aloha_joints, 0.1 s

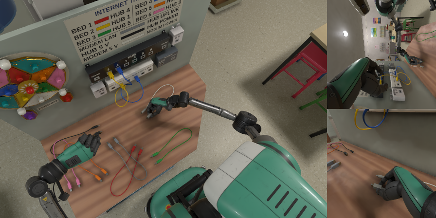R joints 53 30 -50 90 60 -50 35, 579 0 14, -15 54 -83, 96 28 0, 0, tips 17 36 125, 16 57 126, 7 43 71, -10 40 64, -21 39 57. L joints 44 66 -1 92 -43 81 74, 514 311 330, 66 -53 -52, 40 85 -35, 17, tips 15 -24 124, 15 -69 126, 7 -44 74, -10 -40 66, -22 -39 59. Torso joints 191. Base. Camera 238 261 1099, 28 -29 -92, -55 -83 9
[0.761, 1.159, -0.017, 1.605, -0.754, 1.406, 1.287, 0.18, 0.015, -0.024, 0.124, 0.015, -0.069, 0.126, 0.007, -0.044, 0.074, -0.010, -0.040, 0.066, -0.022, -0.039, 0.059, 0.925, 0.532, -0.880, 1.574, 1.045, -0.877, 0.606, 0.00, 0.017, 0.036, 0.125, 0.016, 0.057, 0.126, 0.007, 0.043, 0.071, -0.010, 0.040, 0.064, -0.021, 0.039, 0.057, 0.191, 0.000, 0.000, 0.000]

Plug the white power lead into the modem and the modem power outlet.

[0.763, 1.158, -0.019, 1.604, -0.755, 1.407, 1.287, 0.18, 0.015, -0.025, 0.124, 0.015, -0.069, 0.126, 0.007, -0.044, 0.074, -0.010, -0.040, 0.065, -0.021, -0.039, 0.059, 0.923, 0.534, -0.881, 1.580, 1.041, -0.877, 0.610, 0.00, 0.019, 0.066, 0.110, 0.021, 0.029, 0.111, 0.007, 0.043, 0.068, -0.010, 0.040, 0.061, -0.020, 0.040, 0.055, 0.191, 0.000, 0.000, 0.000]
